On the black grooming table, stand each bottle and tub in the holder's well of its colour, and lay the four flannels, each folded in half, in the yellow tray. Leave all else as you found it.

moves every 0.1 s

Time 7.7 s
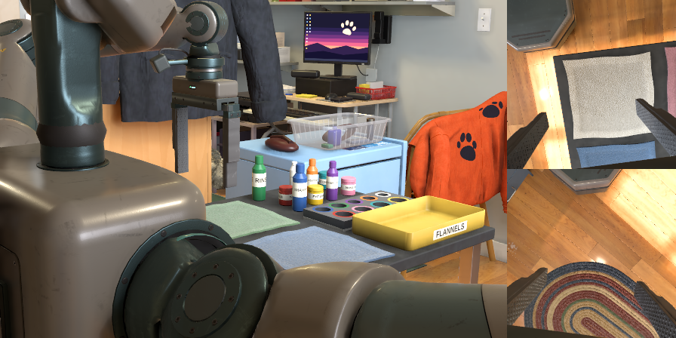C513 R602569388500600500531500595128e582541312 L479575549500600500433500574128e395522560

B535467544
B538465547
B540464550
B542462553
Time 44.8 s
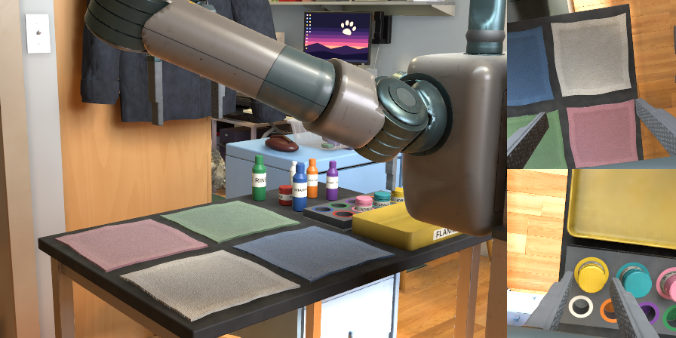C513 R597615696499600500422500438054e681535700 L468555585500600500423500436128e455502502

R499454499
R488458501e486479502
R473465503
R457476505
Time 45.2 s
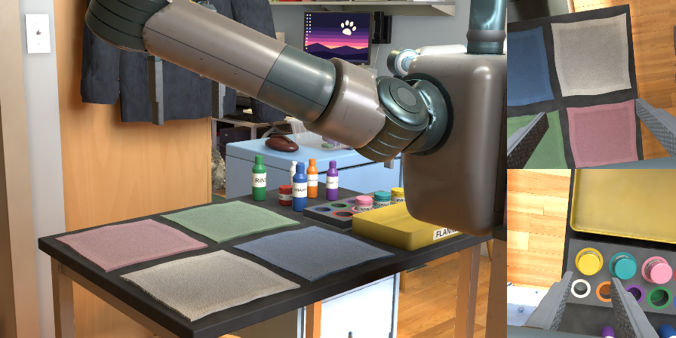C513 R593600696499600500422500438054e679528700 L468555584500600500423500436128e455502502

R445486506
R438493508
R436495508500500500503e434490509
R436495508
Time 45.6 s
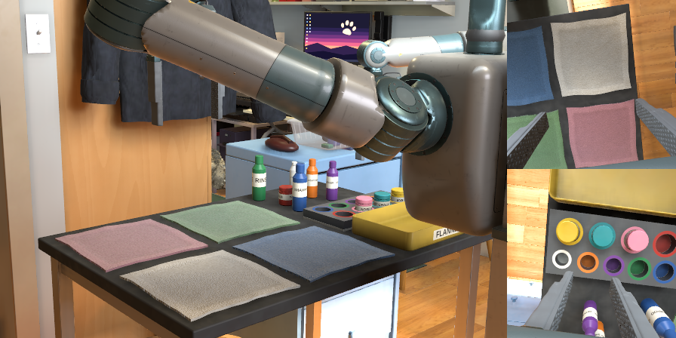C513 R574597699500600500422500438054e659524704 L468555585500600500423500436128e455502502

R436495508
R435495508
R435496508
R436496508
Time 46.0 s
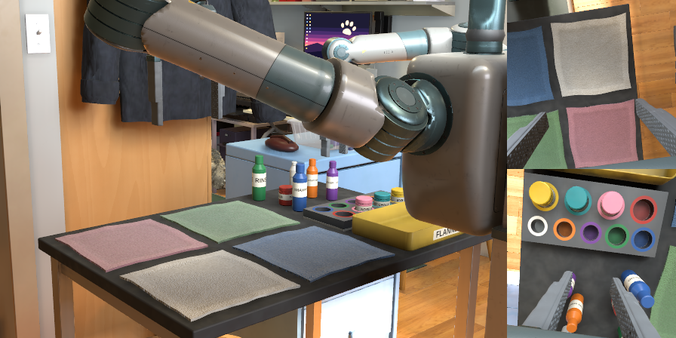C513 R552596702500600500422500438057e636523704 L468555584500600500423500436128e455502502

R436496508
R437498508e437502487
R441502508e439505485
R456513506e455510488
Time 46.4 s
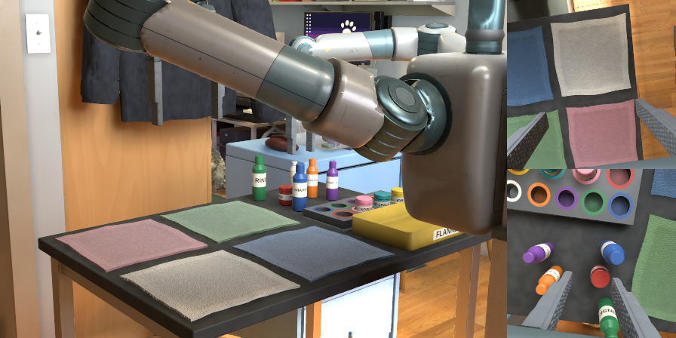C513 R530595705500600499422500438057e615523701 L468555584500600500423500436128e455502501

R473525504e470516493
R489533503
R497536502
R500536501
